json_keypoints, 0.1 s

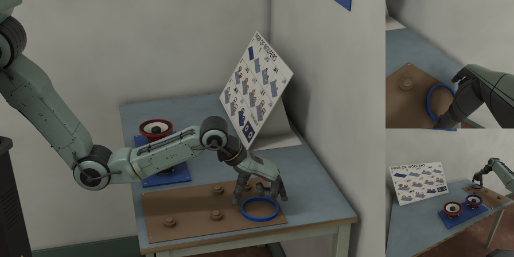R 334 -589 40, 0 0 -100, 50 -87 0, 83, tips 20 -13 147, 20 125 148, 8 52 90, -13 48 80. Base. Camera -947 -1022 999, 79 39 -48, 42 -91 -5
{"arm": {"points": [334.3, -588.8, 160.3, 308.7, -543.9, 40.3, 359.9, -633.2, 40.2], "thumb": [19.6, -13.3, 147.4], "index": [19.5, 125.1, 148.2], "middle": [8.0, 52.4, 89.7], "ring": [-13.4, 48.5, 80.0]}, "base": [0.0, 0.0, 0.000]}

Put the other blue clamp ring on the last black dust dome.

{"arm": {"points": [334.3, -588.9, 157.1, 309.4, -543.8, 37.2, 359.2, -633.5, 37.1], "thumb": [19.0, -12.5, 147.5], "index": [19.4, 125.2, 148.8], "middle": [7.6, 52.4, 89.6], "ring": [-13.4, 48.9, 79.6]}, "base": [0.3, 0.0, 0.000]}
